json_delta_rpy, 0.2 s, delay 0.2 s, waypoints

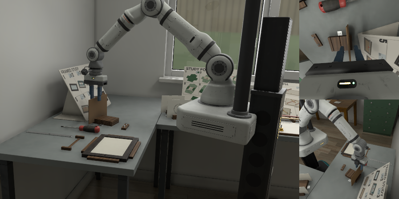R 647 142 132, -1 0 -100, 98 17 -1, 32. Base. Camera -292 1182 450, 50 -84 -22, -85 -52 5

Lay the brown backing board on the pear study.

{"arm": {"position": {"x": 0.0, "y": 0.0, "z": -2.0}, "rotation": {"roll": 0.0, "pitch": -0.2, "yaw": 0.0}, "grip": 0.00}, "base": {"forward": -0.9, "left": 0.0, "turn_left": 0.0}}
